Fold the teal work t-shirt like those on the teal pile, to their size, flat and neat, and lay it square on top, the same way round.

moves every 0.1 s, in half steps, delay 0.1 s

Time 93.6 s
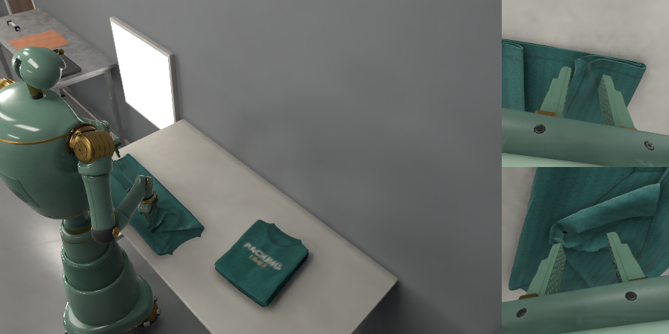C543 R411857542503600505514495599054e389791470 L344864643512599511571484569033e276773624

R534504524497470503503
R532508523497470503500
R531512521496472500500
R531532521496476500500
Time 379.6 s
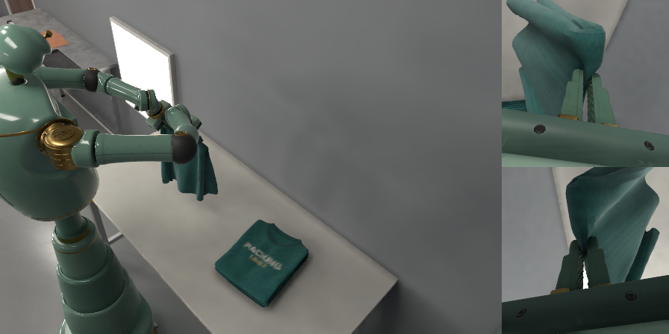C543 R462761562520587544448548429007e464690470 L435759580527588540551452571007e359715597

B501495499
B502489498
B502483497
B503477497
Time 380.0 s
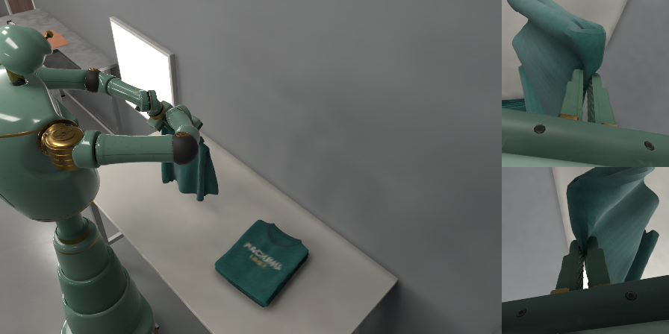C543 R464761560521587544448548429007e465690468 L437759578528588540551452571007e361715595

B504471496
R501498496 B505465495
B506460494
B507455493
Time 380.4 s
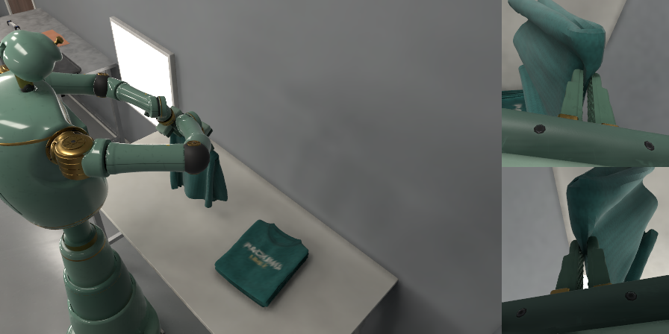C543 R474761550521587544447548430007e474690459 L448759569528588539552452570007e371715588

B507452492
B507449492
B508445491
B508443491
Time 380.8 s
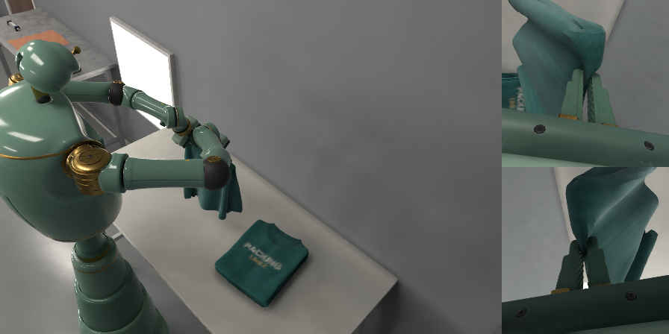C543 R492761534522587543446548431007e488690444 L466759553529588539554452569007e388715575

B508442491
B509441491
B509441491
B508443491
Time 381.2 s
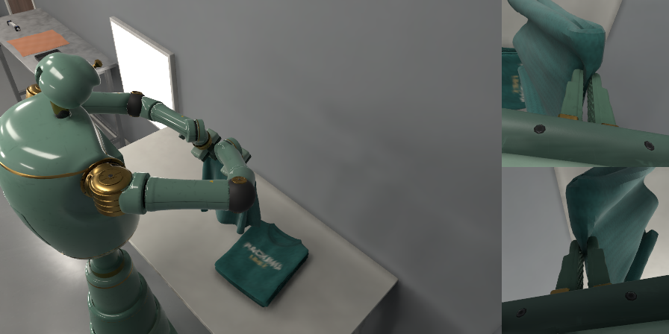C543 R512761514523587543444548433007e506690425 L487759534530588538556452568007e409715558

R498498499500500500500 B508444491
B508446491
B507448492
B507452493
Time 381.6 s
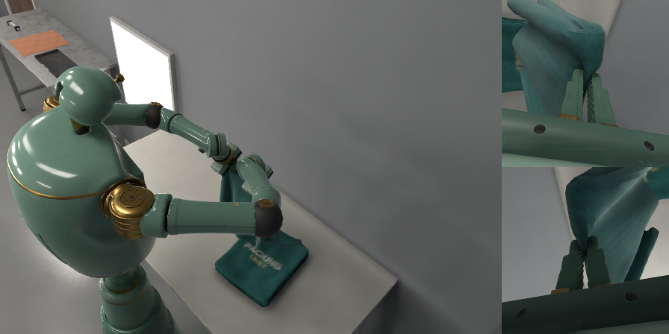C543 R530761495524587542442548434007e522690406 L505759516531588537557452566007e429715542

B506456493
B506461494
B505466495
B504472496
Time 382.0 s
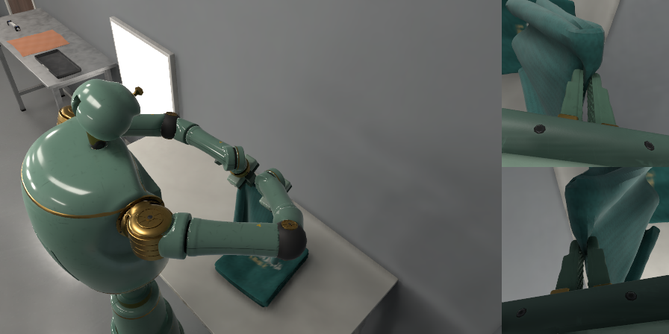C543 R544761480525587542441548435007e535690390 L520759502531588537559452565007e444715528

B503477496
B503483497
B502490498
hold
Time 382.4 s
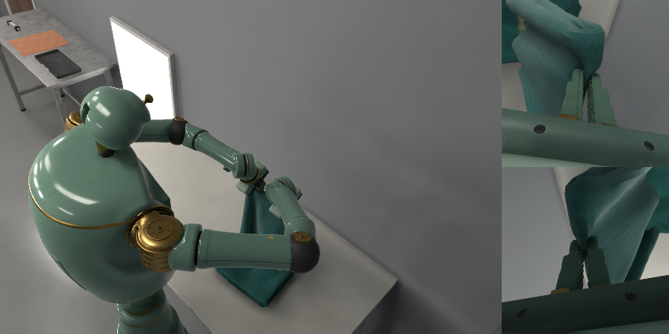C543 R551761473525587542440548436007e541690382 L527759494532588536559452564007e452715521

hold
hold
L497498501
hold
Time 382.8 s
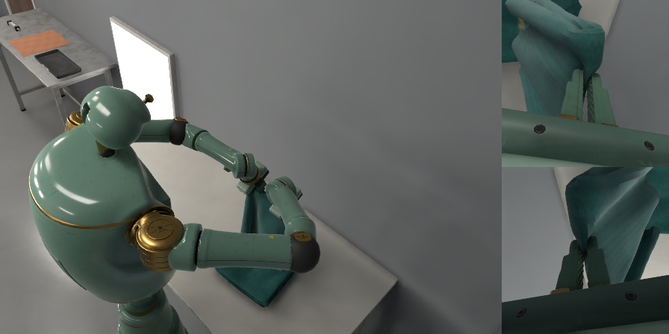C543 R551761473525587542440548436007e542690381 L527759495532588536559452565007e453715520

hold
hold
hold
hold
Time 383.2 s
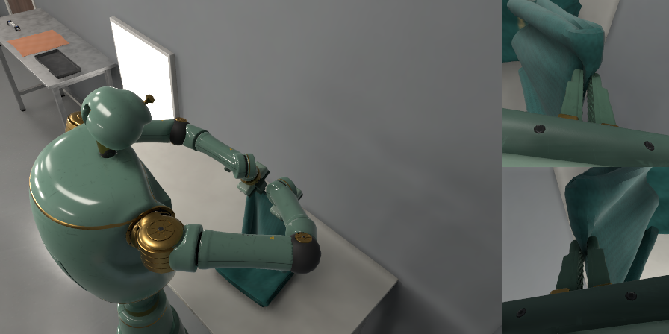C543 R551761473525587542440548436007e542690381 L527759494532588536559452564007e453715520

R498498499
hold
Re501504498 Le502504501
Re501506496 L498498499e503508503
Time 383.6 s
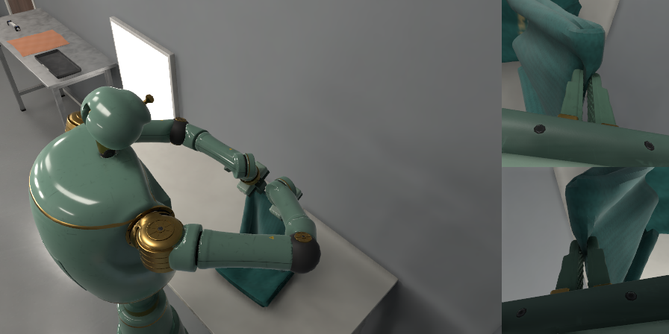C543 R551761473525587542440548436007e542690381 L527759494532588536559452564007e453715520

Re500508496 Le503510503
Re500510496 L498496499e505510504
R501496498e500512496 Le505512504
Re500516494 L500498500500500500500e507516505
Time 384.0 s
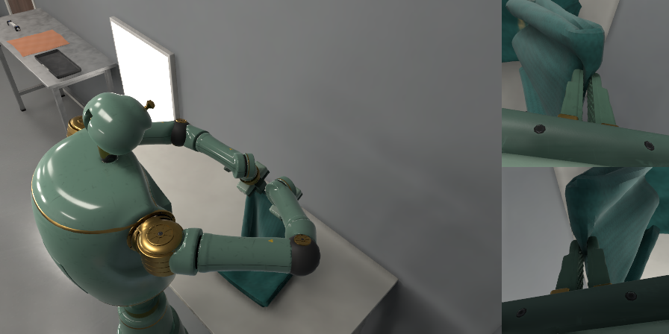C543 R551761473525587542440548436007e542691381 L527759494532588536559452564007e454717521

R498496499e500518494 Le507514505
Re500520496 L497498501e507516505
Re500518496 Le507514505
Re500518496 Le507514505
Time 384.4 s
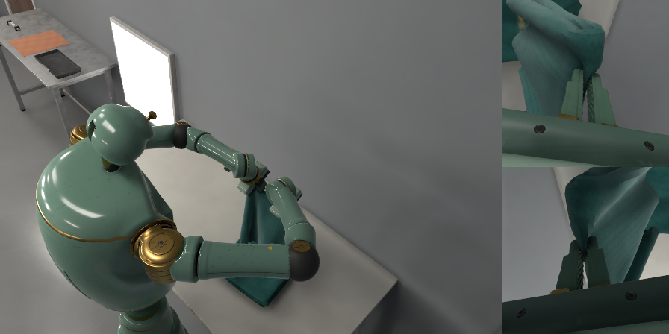C543 R551761473525587542440548436007e542695380 L527759494532588536559452564007e455720522

Re500518496 Le507512503
Re500518496 Le507510503
Re499518497 Le507510503
Re499520497 Le507512503
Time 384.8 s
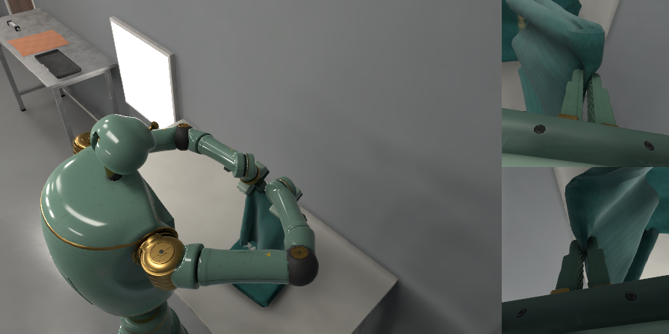C543 R551761473525587542440548436007e542699379 L527759494532588536559452564007e456723523

Re499520497 Le507512503
Re499520497 Le507510503
Re499520497 Le507508503
R498500499 L498500499
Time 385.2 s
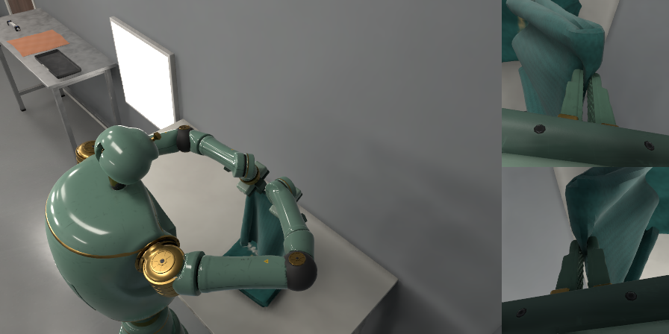C543 R551761473525587542440548436007e542704378 L527759494532588536559452565007e458725524

Re500510500 Le504504501
hold
hold
L500498500
